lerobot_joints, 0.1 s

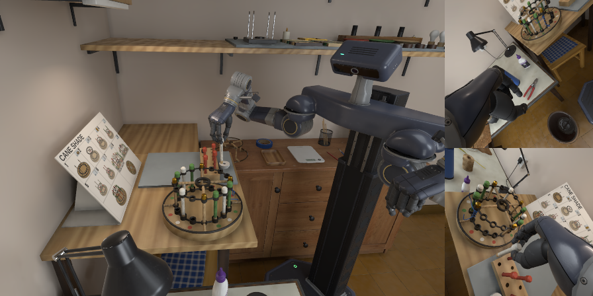R joints 78 89 -46 113 93 -97 21, 398 -296 219, 0 0 -100, 97 24 0, 11, tips 15 34 124, 24 59 126, 6 60 125, -10 41 57, -22 41 52. L joints 101 84 -30 121 126 -105 0, 248 299 231, 0 -1 -100, -82 57 0, 7, tips 15 -31 125, 15 -62 125, 6 -44 74, -10 -41 66, -21 -39 59. Torso joints 558. Base. Camera 892 497 639, -48 -76 -44, -85 52 3
{"right_j1.pos": 77.8, "right_j2.pos": 88.6, "right_j3.pos": -46.0, "right_j4.pos": 113.0, "right_j5.pos": 92.5, "right_j6.pos": -96.6, "right_j7.pos": 20.9, "right_grip.pos": 12, "right_thumb_x.pos": 15.0, "right_thumb_y.pos": 33.6, "right_thumb_z.pos": 124.0, "right_index_x.pos": 24.5, "right_index_y.pos": 58.9, "right_index_z.pos": 125.7, "right_middle_x.pos": 6.5, "right_middle_y.pos": 60.4, "right_middle_z.pos": 125.2, "right_ring_x.pos": -9.9, "right_ring_y.pos": 41.1, "right_ring_z.pos": 57.2, "right_little_x.pos": -21.5, "right_little_y.pos": 41.0, "right_little_z.pos": 51.8, "left_j1.pos": 101.1, "left_j2.pos": 83.6, "left_j3.pos": -30.1, "left_j4.pos": 121.3, "left_j5.pos": 125.8, "left_j6.pos": -105.3, "left_j7.pos": -0.3, "left_grip.pos": 7, "left_thumb_x.pos": 15.0, "left_thumb_y.pos": -31.1, "left_thumb_z.pos": 124.5, "left_index_x.pos": 15.3, "left_index_y.pos": -62.3, "left_index_z.pos": 125.4, "left_middle_x.pos": 6.5, "left_middle_y.pos": -43.6, "left_middle_z.pos": 74.4, "left_ring_x.pos": -10.2, "left_ring_y.pos": -40.5, "left_ring_z.pos": 65.8, "left_little_x.pos": -21.5, "left_little_y.pos": -38.7, "left_little_z.pos": 59.2, "t1.pos": 557.9, "forward.pos": 0.0, "left.pos": 0.0, "turn_left.pos": 0.0}

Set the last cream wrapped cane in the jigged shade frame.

{"right_j1.pos": 69.5, "right_j2.pos": 94.8, "right_j3.pos": -47.1, "right_j4.pos": 109.3, "right_j5.pos": 91.8, "right_j6.pos": -95.7, "right_j7.pos": 27.6, "right_grip.pos": 0, "right_thumb_x.pos": 16.2, "right_thumb_y.pos": 45.1, "right_thumb_z.pos": 120.5, "right_index_x.pos": 22.9, "right_index_y.pos": 52.9, "right_index_z.pos": 123.5, "right_middle_x.pos": 6.2, "right_middle_y.pos": 55.3, "right_middle_z.pos": 122.9, "right_ring_x.pos": -10.5, "right_ring_y.pos": 41.6, "right_ring_z.pos": 56.7, "right_little_x.pos": -21.2, "right_little_y.pos": 41.0, "right_little_z.pos": 51.7, "left_j1.pos": 101.1, "left_j2.pos": 83.7, "left_j3.pos": -30.0, "left_j4.pos": 121.2, "left_j5.pos": 126.0, "left_j6.pos": -105.3, "left_j7.pos": -0.3, "left_grip.pos": 7, "left_thumb_x.pos": 15.0, "left_thumb_y.pos": -31.6, "left_thumb_z.pos": 124.9, "left_index_x.pos": 14.8, "left_index_y.pos": -62.6, "left_index_z.pos": 125.4, "left_middle_x.pos": 6.5, "left_middle_y.pos": -43.7, "left_middle_z.pos": 74.5, "left_ring_x.pos": -10.3, "left_ring_y.pos": -40.8, "left_ring_z.pos": 65.6, "left_little_x.pos": -21.2, "left_little_y.pos": -38.8, "left_little_z.pos": 59.2, "t1.pos": 557.2, "forward.pos": -0.1, "left.pos": 0.0, "turn_left.pos": 0.0}
